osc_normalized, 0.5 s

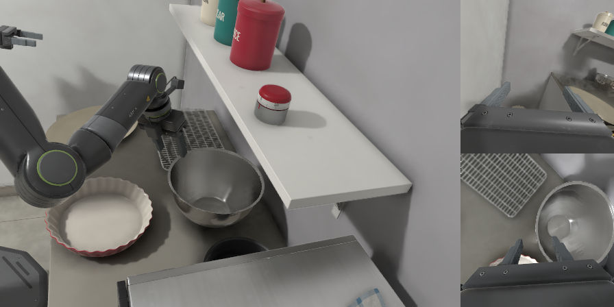R 446 -470 991, 30 -15 -94, 17 -96 20, 60. L 550 314 977, 75 -66 -7, -64 -75 18, 110. Camera -116 -964 1565, 70 40 -60, 59 -79 17

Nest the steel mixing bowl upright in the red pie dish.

[0.062, -0.027, -0.169, 0.000, 0.000, 0.000, 0.13, 0.000, 0.000, 0.000, 0.000, 0.000, 0.000, -1.00]
